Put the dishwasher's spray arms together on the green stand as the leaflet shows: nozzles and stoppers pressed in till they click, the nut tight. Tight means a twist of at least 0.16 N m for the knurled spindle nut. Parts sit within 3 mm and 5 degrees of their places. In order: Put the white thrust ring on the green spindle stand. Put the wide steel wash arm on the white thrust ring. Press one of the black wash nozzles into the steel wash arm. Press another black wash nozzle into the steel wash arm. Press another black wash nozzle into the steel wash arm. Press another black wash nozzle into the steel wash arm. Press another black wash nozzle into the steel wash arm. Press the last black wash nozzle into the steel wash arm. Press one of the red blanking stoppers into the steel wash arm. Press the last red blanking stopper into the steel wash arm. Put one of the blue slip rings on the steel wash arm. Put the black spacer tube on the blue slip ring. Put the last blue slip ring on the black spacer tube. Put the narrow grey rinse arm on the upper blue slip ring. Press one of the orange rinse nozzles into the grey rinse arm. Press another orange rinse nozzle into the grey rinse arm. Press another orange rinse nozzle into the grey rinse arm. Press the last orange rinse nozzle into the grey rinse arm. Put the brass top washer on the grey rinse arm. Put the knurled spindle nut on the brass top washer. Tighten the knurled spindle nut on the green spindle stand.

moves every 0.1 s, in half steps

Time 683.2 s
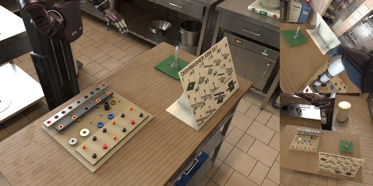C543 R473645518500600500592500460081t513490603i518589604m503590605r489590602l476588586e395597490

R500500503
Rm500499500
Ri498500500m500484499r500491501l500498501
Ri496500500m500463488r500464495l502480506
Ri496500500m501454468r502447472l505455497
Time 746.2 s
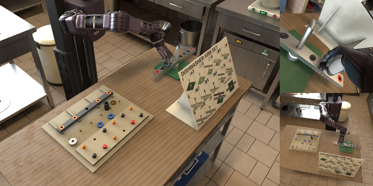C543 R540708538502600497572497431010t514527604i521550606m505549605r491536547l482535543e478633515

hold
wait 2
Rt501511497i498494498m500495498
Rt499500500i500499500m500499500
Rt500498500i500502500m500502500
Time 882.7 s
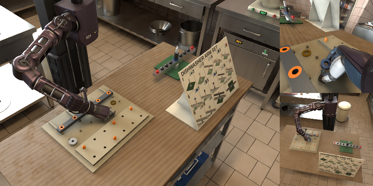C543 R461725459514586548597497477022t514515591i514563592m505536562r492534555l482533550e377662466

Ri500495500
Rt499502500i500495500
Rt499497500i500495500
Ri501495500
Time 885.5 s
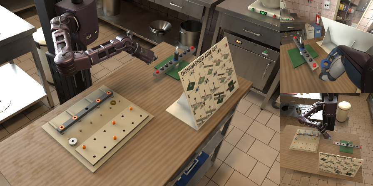C543 R515681513514587548597497477016t514519591i514557592m505537554r491536548l482535543e427654465

R582484588t500503498
R582490588t500504498i501493497m500500499
R582496588t500505498i501492497r500500499l500501499e594494561
R583500587e589492569
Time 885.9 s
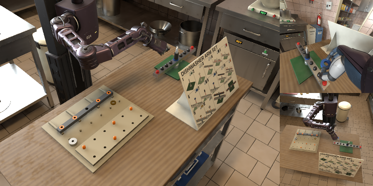C543 R532679530514587548597497477015t515519591i514557592m505537554r491536548l482535544e448653476

R582502588e585496576
R582502588m500501499e581498583
R580504585e574500588
R572510574e561504583
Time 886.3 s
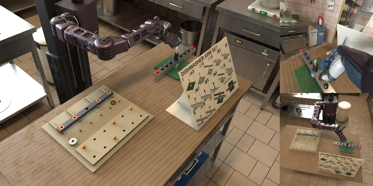C543 R548680547514587548597498477016t515519591i514557592m505538553r491536547l482535543e464652493

R557520561e545510572
R533528536e526512543
R512532514
R500524500i501493497
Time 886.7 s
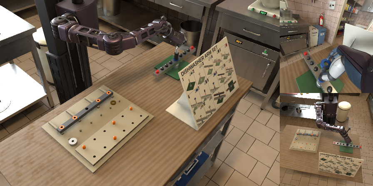C543 R556685556514587548597497477016t515519591i514557592m505538553r491536547l482535543e470654503

R498510499501502498500t500502498i501495498
Rt500501499i501496499m500499502r500500501l500499501
R499500502
Rt499501499m500499502r500499502l500499502
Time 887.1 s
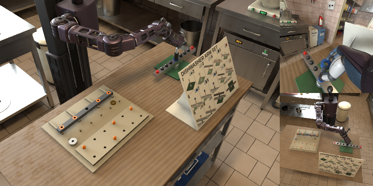C543 R556686555515586548597497476016t515519591i514557592m505537554r491536548l482535544e470655502

Ri500495498m500500502
hold
R497500500
hold
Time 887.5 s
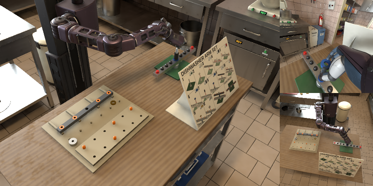C543 R556686555515586548597497476016t514519591i514557592m505537556r491535549l481534545e470655502

hold
hold
R498512503
R498526506
R499534504e500512503
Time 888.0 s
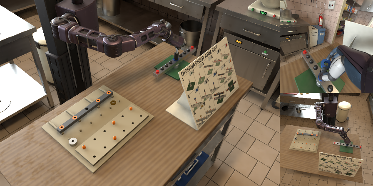C543 R556689555515586548597497476016t514519591i514557592m505537556r491535549l481534545e470656502

R500534503
R499538502
R498542503
R499536502
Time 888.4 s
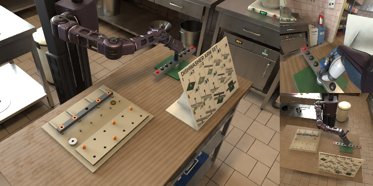C543 R556696555515586548597497476016t514519591i514557592m505537556r491535549l481534545e470660503

R499528502
R498516503
R498506503
Rl501500500
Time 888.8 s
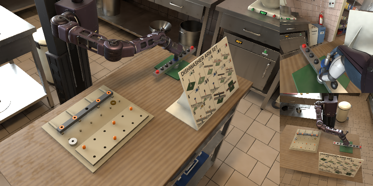C543 R556700555515586548597497476016t514519590i514557592m505537556r491535549l481534545e469662503

Rt501503499i501495498
Ri501494498m500500499r500501499l501500499
Rt500503500i501495500l500500499
Rt500498506i500502508m500498509
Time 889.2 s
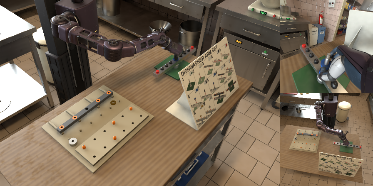C543 R556700555515586548597497476015t515519591i514557592m505537555r491536549l482534544e469662503

Rt499488512i501516513m499506531r500500502l500500501
Rt496479513i504528511m499530546r500498503l501499503
Rt499476507i505526504m500552540r500499503l500499502
Ri505514499m501552525r500498503l501498503
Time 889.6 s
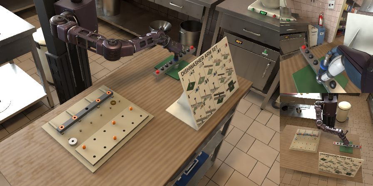C543 R555697555516586548597495476053t512499605i518585606m504545591r492534551l482533546e469661502

Rt500492498m501547514r500499503
Rt499496499i501501500m501544509l500500501
Rm500530503r500500502l500500501
Rm500505500
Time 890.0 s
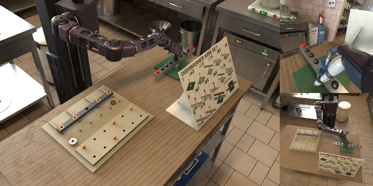C543 R557701556515586548597497476081t512490603i520588605m506594604r492533554l482532548e470663503

R493494500500500500500m500496501l500500501
R494486495t500511501i500487501m500483501l500501501
R495472486i500486501
R495460479t500514501i500488500m500489500
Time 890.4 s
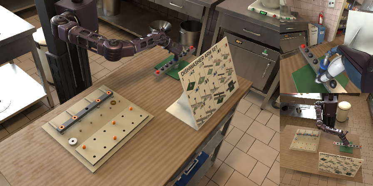C543 R556698554515586548597497476068t512498605i520577606m505581605r492533555l482533550e469661502

R492452477t500511500i500490500m500488500
R478458472t500511500i500491500m500488500
R456468461497504500500t500504500i500496500m500493500e467476447
R431484448494508501500t500504500i500497500m500495500e453482432
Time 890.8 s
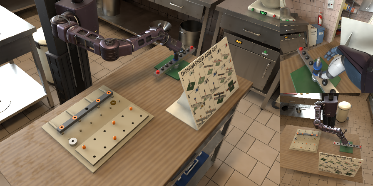C543 R551690548515587547597497475045t512510605i520567606m505568605r492533555l482533550e465657495

R417498438493510503500i500498500m500498500e438490421
R410510433493510503500t501510499i500494499m500495499r500501499l500500499e428496421
R409516432495510504500t500502500i500498500m500498500r500501500l501500500
R410512433495510504500t500499500i500501500m500501500
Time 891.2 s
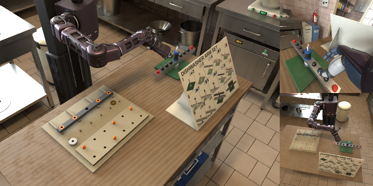C543 R534691534518589543595496468034t513516604i520563605m505564605r492534555l482533549e452656480

R409516435494510505500m500502500r500500501l500500501
R408514433492510504500
R409514432493508503500
R409514432495510504500e401498456
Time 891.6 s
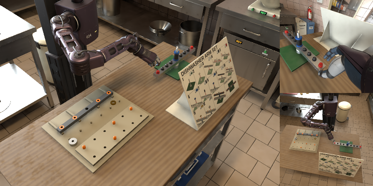C543 R516694520519591537592496462040t512513605i520565605m505566605r492534556l482533550e434657469

R410514433494510505500e402492461
R409514435494510505500e396494470
R409516432494510505500e392498476
R410512433494510505500e387494483
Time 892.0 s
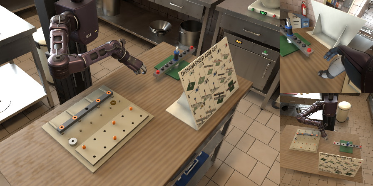C543 R498697506520593532589497455040t512513605i520565605m505566605r492534556l482533550e414656462

R409516432494510505500e381498491
R410512433495510504500e380492499
R410514433495510504500e384488510
R410512433494510505500
